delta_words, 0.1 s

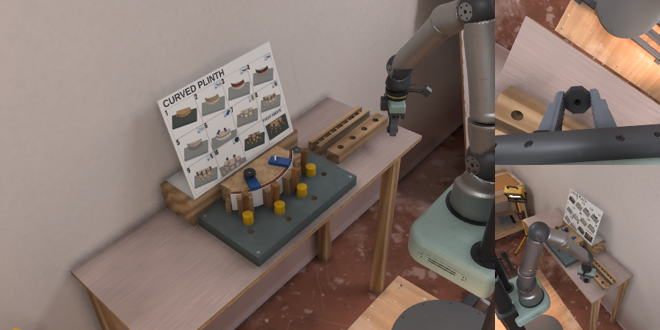R 390 1031 1428, 0 100 0, -11 0 -99, 32. Base. Camera 1958, -5 63 78, 100 7 0

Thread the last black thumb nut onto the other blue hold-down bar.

R left 50 up 31 near 21 ccw 20 close 32 B500500500
